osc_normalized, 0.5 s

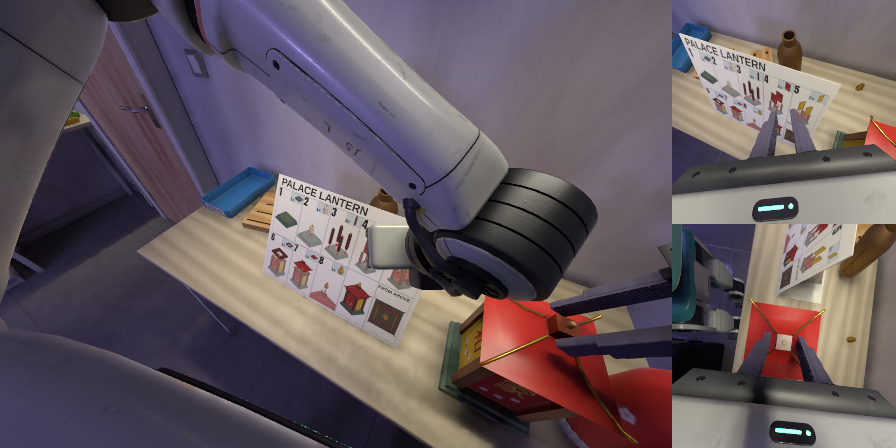R 362 -245 264, 6 36 -93, 98 -17 0, 48. L 407 5 275, 55 18 -82, 32 -95 0, 24. Base. Camera 147 25 586, 67 22 -71, 31 -95 0

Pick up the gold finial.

[0.076, -0.046, 0.293, -0.001, -0.003, -0.089, 0.29, 0.000, 0.000, 0.000, 0.000, 0.000, 0.000, 0.62, 0.000, 0.000, 0.000]
